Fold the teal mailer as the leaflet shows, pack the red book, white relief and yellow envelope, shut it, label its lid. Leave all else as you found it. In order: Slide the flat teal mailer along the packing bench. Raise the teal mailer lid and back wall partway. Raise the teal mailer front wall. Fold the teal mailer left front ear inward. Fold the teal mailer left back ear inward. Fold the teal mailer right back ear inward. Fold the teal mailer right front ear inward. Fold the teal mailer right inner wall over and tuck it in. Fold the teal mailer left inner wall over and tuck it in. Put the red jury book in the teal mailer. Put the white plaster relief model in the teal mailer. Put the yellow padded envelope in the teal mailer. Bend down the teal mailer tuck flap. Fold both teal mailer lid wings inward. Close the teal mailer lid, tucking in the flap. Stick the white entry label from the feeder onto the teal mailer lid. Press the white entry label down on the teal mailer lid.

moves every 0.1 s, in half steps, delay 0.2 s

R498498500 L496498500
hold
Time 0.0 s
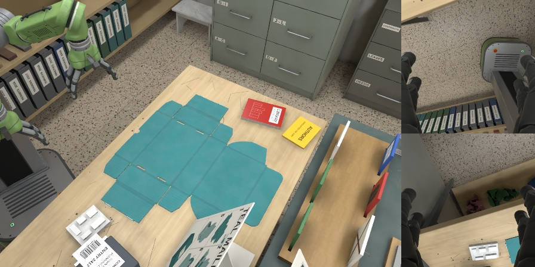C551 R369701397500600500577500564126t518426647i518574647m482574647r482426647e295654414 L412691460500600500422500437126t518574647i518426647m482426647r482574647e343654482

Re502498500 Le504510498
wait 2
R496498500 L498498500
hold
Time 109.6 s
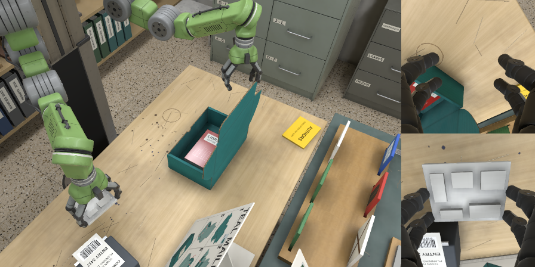C551 R434707361498600502565500576095t518444647i518555648m482555647r482444647e395663423 L537702474502599487598501521074t519545647i518456647m482456647r482545647e470667512

R593496572502494500500e534498511
R591500572502494500500
R591500572502494500500
R591500572502494498500
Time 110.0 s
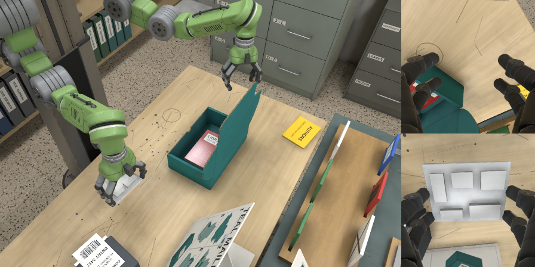C551 R453705375497600502561501579095t518444647i518555648m482555647r482444647e402663426 L537702474502599487598501521074t519545647i518456647m482456647r482545647e470667512

R593500572500496498500
R593500572500496498500
R591500572500494498500
R591500572502494498500
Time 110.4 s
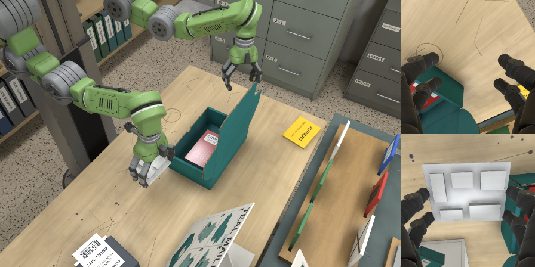C551 R473706390496600501559501581095t518444647i518555648m482555647r482444647e411660428 L537702474502599487598501521074t519545647i518456647m482456647r482545647e470667512

R591500570502496498500
R591498570500496498500
R591498570500494498500
R591498570500494498500
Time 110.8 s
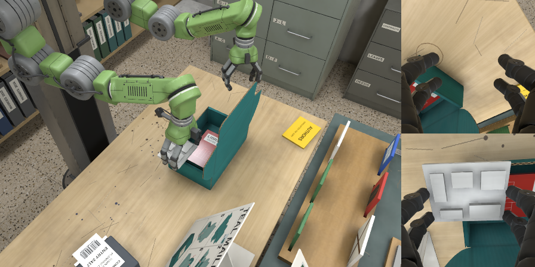C551 R492706405496600502556501583095t518444647i518555648m482555647r482444647e425656430 L537702474502599487598501521074t519545647i518456647m482456647r482545647e470667512

R585498567500496498500
R553498543
R518498514
R498498498
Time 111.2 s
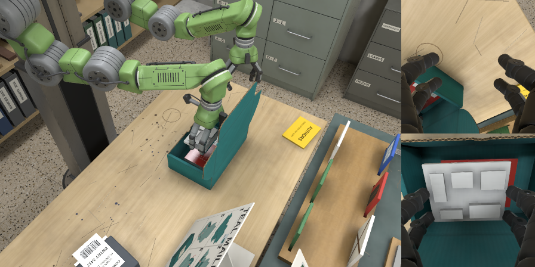C551 R511706419495600501553501585095t518444647i518555648m482555647r482444647e438651434 L537702475502599487598501521074t519545647i518456647m482456647r482545647e470667512

hold
hold
hold
R498498498
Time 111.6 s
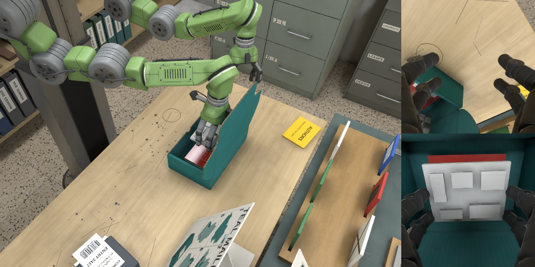C551 R512706420496600501553501585095t518444647i518555648m482555647r482444647e438651434 L537702474502599487598501521074t519545647i518456647m482456647r482545647e470667512

R498498496
hold
L496498500
hold
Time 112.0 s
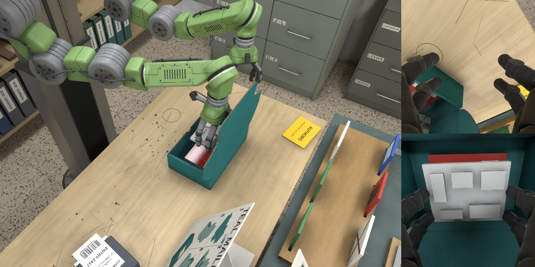C551 R512707419496600501553501585095t518444647i518555648m482555647r482444647e438651434 L537702475502599487598501521074t519545647i518456647m482456647r482545647e470667512

hold
R498518500
R498540498
R496554498
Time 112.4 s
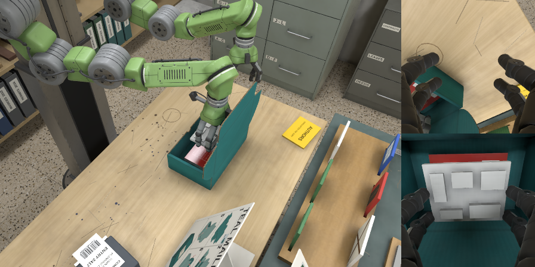C551 R512707419497600501553501585095t518444647i518555648m482555647r482444647e438652434 L537702475502599487598501521074t519545647i518456647m482456647r482545647e470667512

R496556498
R496556500
R496552500
R498538500
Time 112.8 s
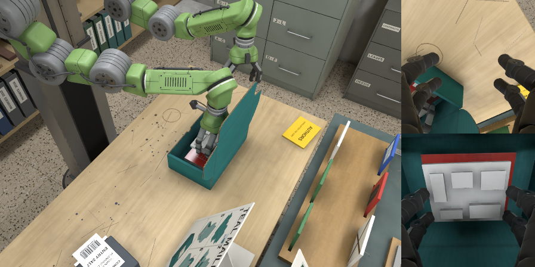C551 R512718419496600502553501585095t518444647i518555648m482555647r482444647e438658434 L537702475502599487598501521074t519545647i518456647m482456647r482545647e470667512

R498524500t500511500i500484500m500484500r500515500
R498510500t500504500i500495500m500495500r500505500
Rt500499500i500501500m500501500r500499500
Rt500499500i500501500
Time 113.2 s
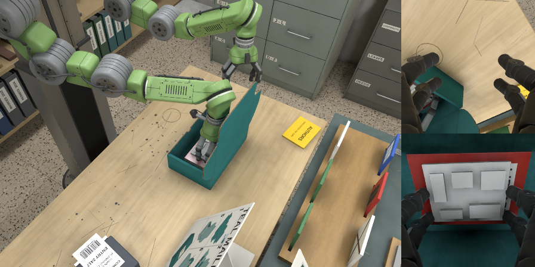C551 R512726419497600502553500585095t518444647i518555647m482555647r482444647e438660434 L537702475502599487598501521074t519545647i518456647m482456647r482545647e470667512

Rt500498501i500502501m500502501r500498501
Rt500498500i500502500m500503500
Rt500495500i500504500m500505500r500496500
Rt500496499m500507499r500494499
Ri500503499m500507499r500493499
